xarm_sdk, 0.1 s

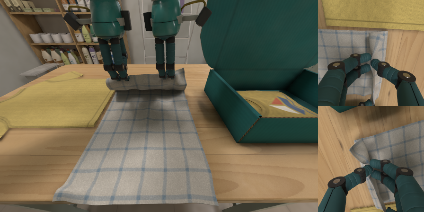R 477 -27 89, 5 -10 -99, -97 22 -7, 0, tips 0 -5 143, 12 6 144, -12 6 145. L 473 101 87, 4 0 -100, 100 0 4, 0, tips 0 8 143, 12 -8 145, -12 -7 145. Base. Head 0 40. Camera 193 0 209, 77 0 -64, 0 -100 0
right.set_servo_cartesian([477.3, -26.8, 89.0, -175.8, -4.9, -102.9])
right.set_gripper_position(0)
right.move_thumb(0.0, -5.2, 142.8)
right.move_index(11.5, 5.7, 144.4)
right.move_middle(-11.5, 6.2, 144.6)
left.set_servo_cartesian([472.6, 100.6, 86.9, 177.6, 0.0, 90.1])
left.set_gripper_position(0)
left.move_thumb(0.0, 8.0, 143.4)
left.move_index(11.5, -7.8, 145.0)
left.move_middle(-11.5, -7.5, 145.0)
base.move(0.0, 0.0, 0.0)
head.move(0.0, 40.0)

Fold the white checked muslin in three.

right.set_servo_cartesian([463.5, -29.5, 85.0, -175.6, -3.4, -99.4])
right.move_thumb(0.0, 8.3, 135.1)
right.move_index(11.5, -5.1, 139.7)
right.move_middle(-11.5, -4.4, 139.6)
left.set_servo_cartesian([459.7, 98.6, 81.9, 177.1, 0.0, 90.1])
left.set_gripper_position(4)
left.move_thumb(0.0, -8.2, 134.6)
left.move_index(11.5, 5.0, 139.2)
left.move_middle(-11.5, 4.7, 139.7)
